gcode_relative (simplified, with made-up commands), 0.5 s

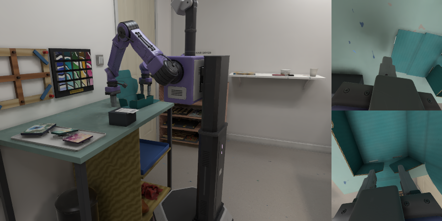R 523 -230 79, 3 0 -100, 100 4 3, 53. L 505 152 62, 0 0 -100, 6 -100 0, 0. Base. Camera -458 1162 383, 48 -84 -26, -87 -50 0

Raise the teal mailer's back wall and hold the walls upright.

T1 G91 G1 X-3.1 Y0.3 Z0.9 A0.1 B0.3 C-0.1 S42.8
T2 G91 G1 X3.8 Y-0.6 Z-32.3 A0.3 B0.2 C-1.0 S0.0
